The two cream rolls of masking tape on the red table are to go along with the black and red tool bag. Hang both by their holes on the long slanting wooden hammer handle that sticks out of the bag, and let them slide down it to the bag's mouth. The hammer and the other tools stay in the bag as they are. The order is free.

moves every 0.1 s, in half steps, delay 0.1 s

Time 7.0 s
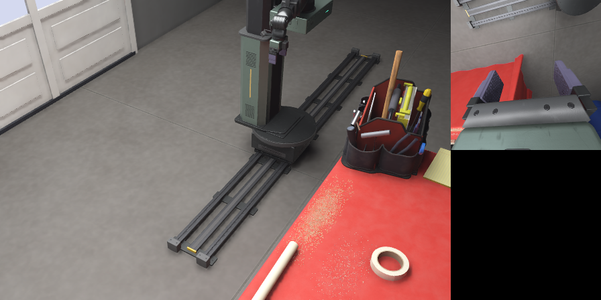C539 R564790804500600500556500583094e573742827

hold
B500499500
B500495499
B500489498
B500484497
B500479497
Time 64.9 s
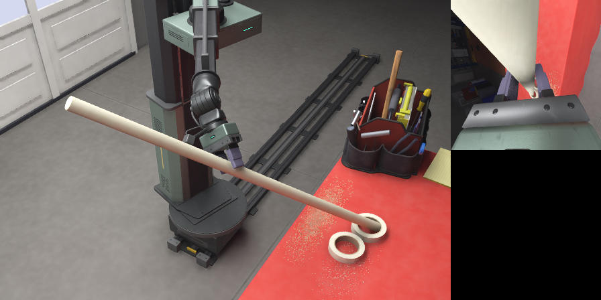C539 R502706493536564432430566526033e484675552

R497504493501498506500
R491502488501498503500
R487500483500498500500
R485500479503498499500
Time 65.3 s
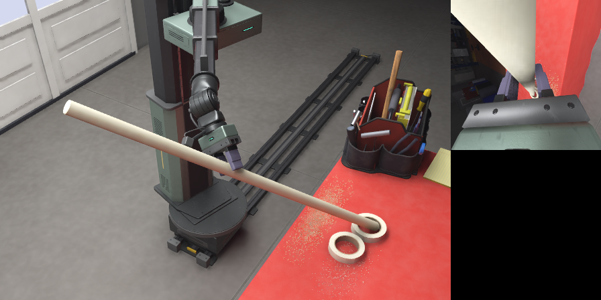C539 R500706491537564433431568526032e482675549

R484502476504498498500
R476500478504500493500
R467498484503500492500
R466496491502502489500
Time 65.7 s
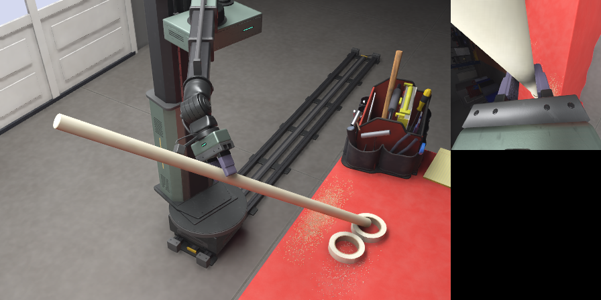C539 R495706486540565435433569528031e476674542

R469494497501504487500
R469494500501506487500
R469496504502504489500
R475496506504504490500
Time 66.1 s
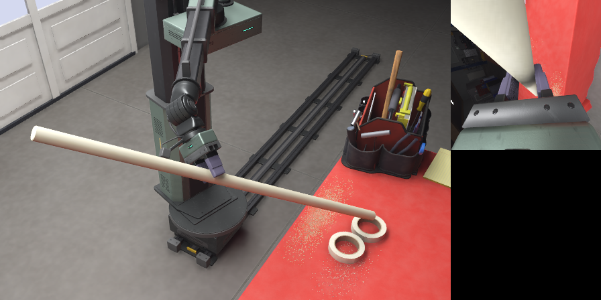C539 R488705485544562435440574531031e469675542

R481496505504504490500
R486496503
R491498504500502496500
R496498502500500496500
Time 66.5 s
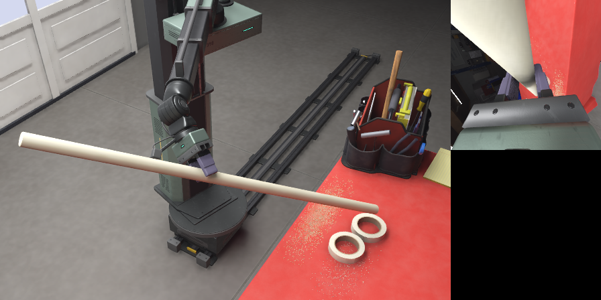C539 R485705486545562435444576533031e465675543

hold
hold
R503498502500502496500
R508498503501502494500
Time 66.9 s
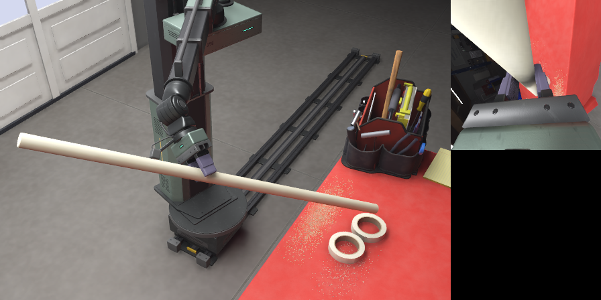C539 R485705486545561435445576534031e465675543

R512498500503504492500
R517498499503506492500
R525496497504508490500
R532496498505508489500
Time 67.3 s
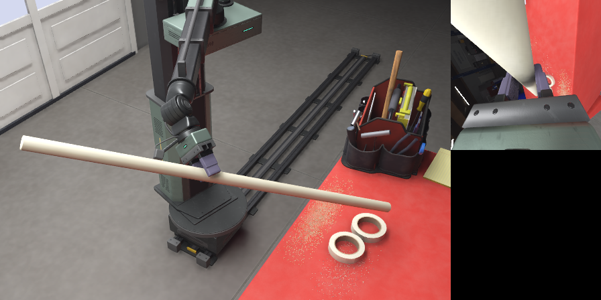C539 R489705486545560434451578538031e469675543

R535494496507510485500
R541494495507514485500
R546494494507516485500
R549494493507516485500
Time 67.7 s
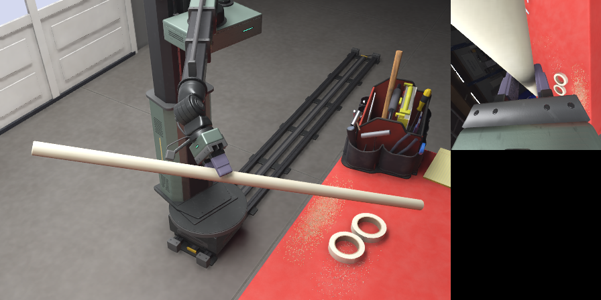C539 R498704484543558431465581546031e478675543

R549494490506518483500
R544494490506518483500
R544494490505518484500
R542494489504520486500
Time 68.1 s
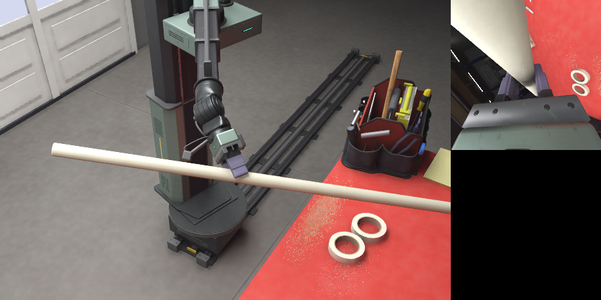C539 R508702481538556426483583554031e489675543

R541494490502520485500
R539494491501520487500
R537494490501522487500
R534494491501522487500
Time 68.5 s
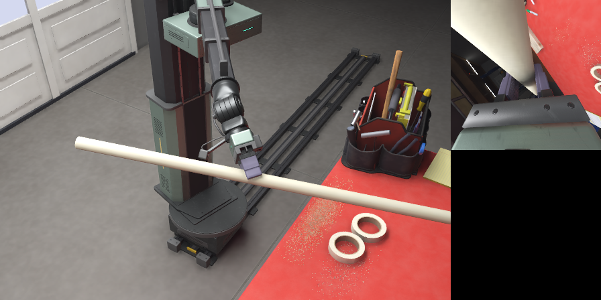C539 R516701479529554421499583556031e497675543

R533494492500522488500
R530496493500522488500
R529496492499522490500
R526496493499522490500
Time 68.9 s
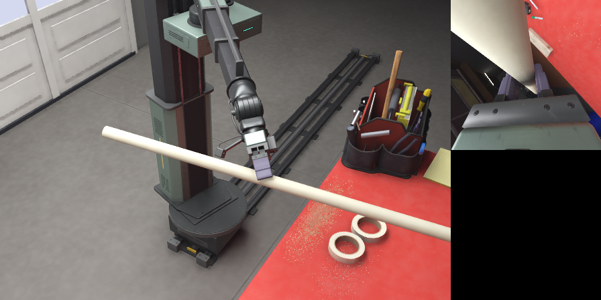C539 R523700476516552416519582554031e511675542

R525496497499524490500
R523496498498524492500
R522498499500524493500
R521498501500524493500
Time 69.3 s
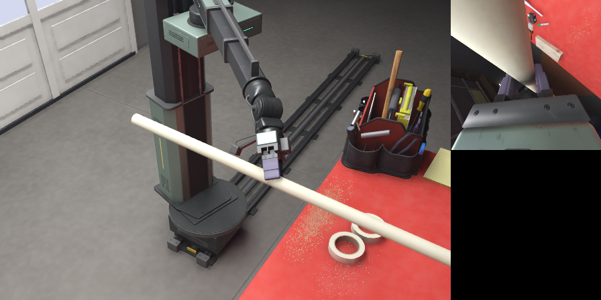C539 R528700475501552414534580549031e522675542

R518498504499524494500
R516498505499524494500
R515498507500522496500
R515500507499520497500
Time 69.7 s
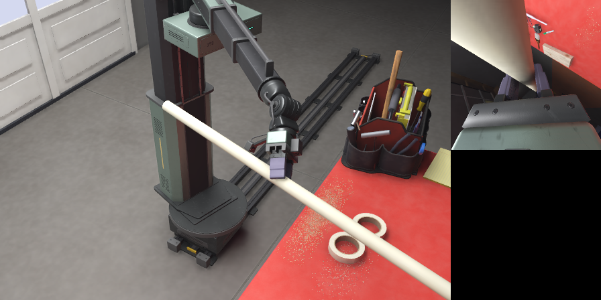C539 R531700476485552416546579540031e532675541

R512500507499516497500
R509498508499512497500
R507496507499510497500
R504496505497508498500
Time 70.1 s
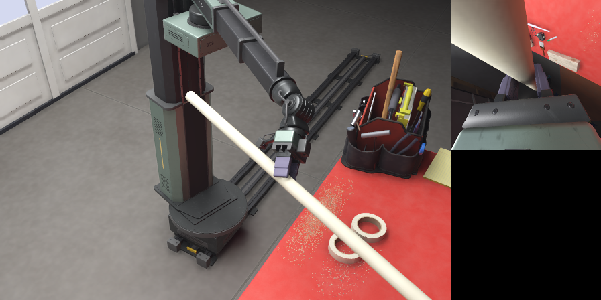C539 R533701478475553419551578536031e537675541

R502498504
R502498504496500500500
R501496503496502500500
R501496503497504498500
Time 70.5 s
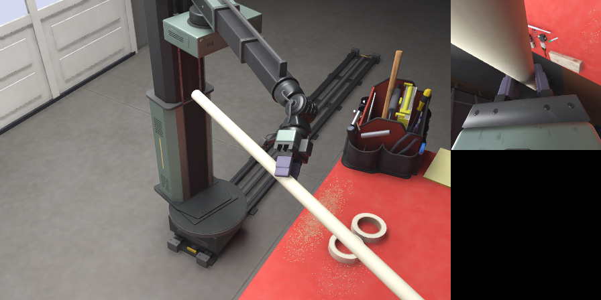C539 R534701478472552419553579532031e540675541

hold
hold
hold
hold
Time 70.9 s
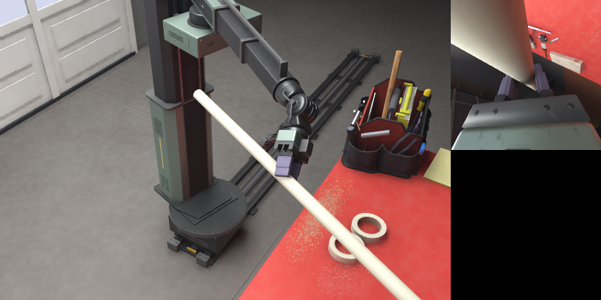C539 R534701478472552419553579532031e540675541

R502496501496500500500
R500494500
hold
hold
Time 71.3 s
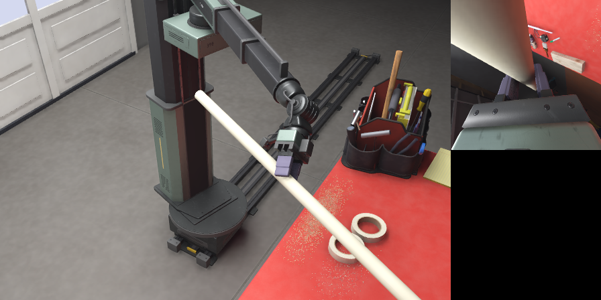C539 R534701478472551419553579531031e540676542

hold
hold
R502498501
R502506501e500508500
R499514502e500518500
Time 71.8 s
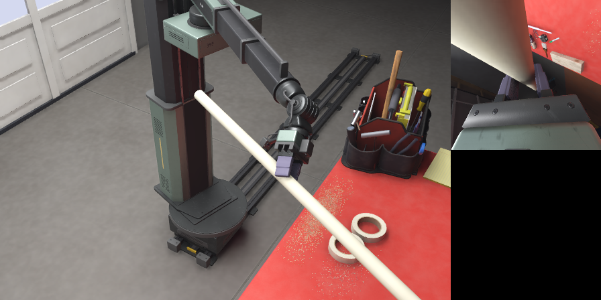C539 R534702478472552419553579532031e540676541

R499522502e500526500
R499530502e500532500
R500538500e500540500
R500544500e501544498
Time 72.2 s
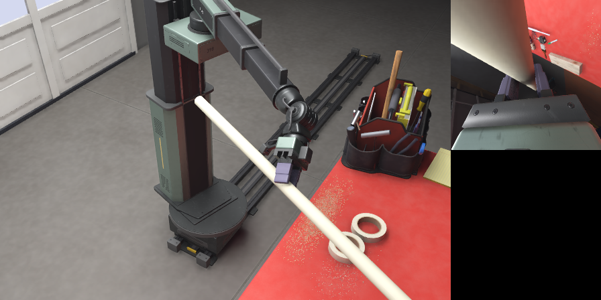C539 R534708478472551419553579532031e540681542

R502548501e501544498
R501554503e499544497
R499552502e499544497
R499548502e500542500
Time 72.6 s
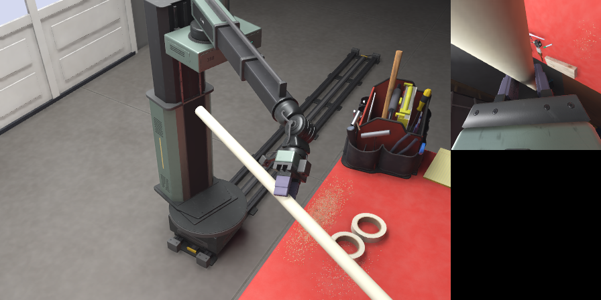C539 R534719478472553420553578534031e540691541

R500546500e502544501
R500546500e502544501
R499548502e500544500
R499548502e500542500
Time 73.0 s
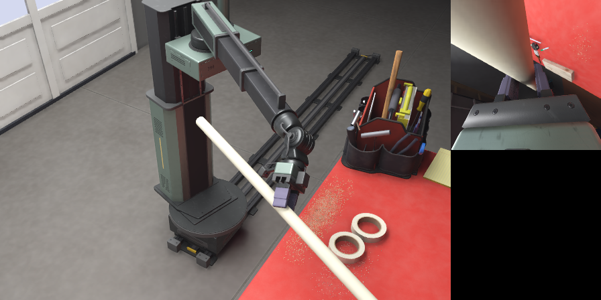C539 R534729478472553420553578533031e540701541

R501548503e500542500
R502544501e502542501
R500546500e502544501
R500546500e500544500
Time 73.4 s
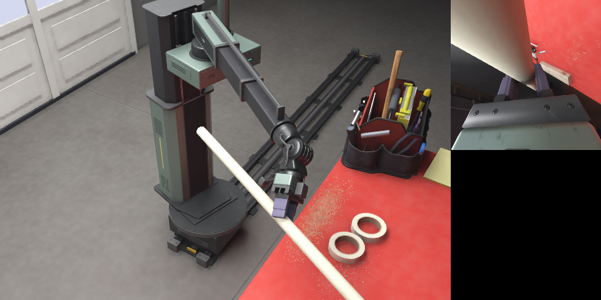C539 R534738478472553420553578533031e540711541

R499548502e500544500
R499548502e502544501
R499546502e500542500
R500546500e502542501
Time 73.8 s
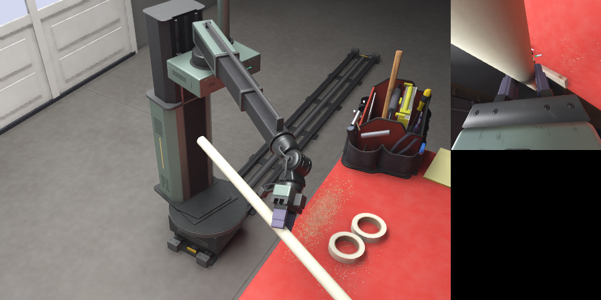C539 R534750478472553420553578533031e540724541

R502546501e502542501
R502548501e502544501
R499548502e500544500
R499548502e500544500
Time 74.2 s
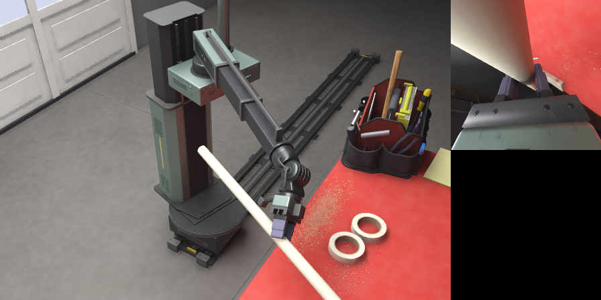C539 R534759478472553420553578533031e540731541

R500546500e502542501
R502546501e502542501
R501546503e502542501
R499548502e500544500
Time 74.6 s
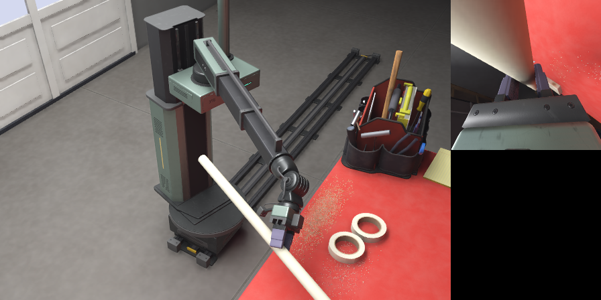C539 R534770478472553420553578533031e540744541

R500546500e500544500
R500544500e502542501
R500540500e501544503
R499532502e502540504
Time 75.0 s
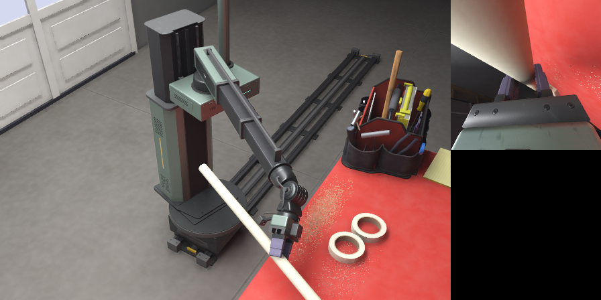C539 R534779478472552420553578532031e540754541

R501524503e502530504
R502514501e502516501
R500504500498500499500
hold
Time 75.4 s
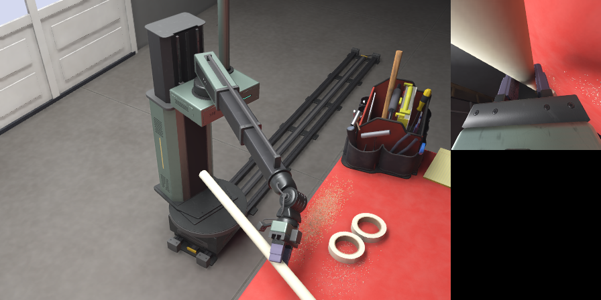C539 R534784478472552419553579532031e540759541

hold
hold
hold
R499496502497502498500
R496496502
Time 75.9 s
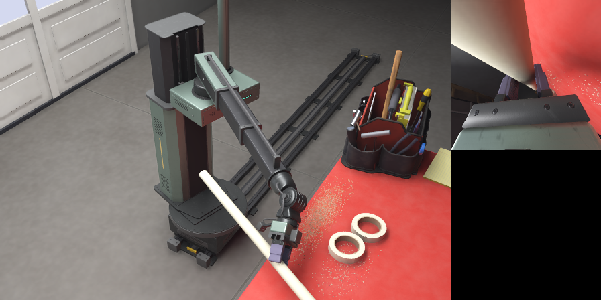C539 R534784478471552419553579532031e540758541

R492494505496504500500
R488494509494508499500
R485492512495512497500
R483492513495512497500
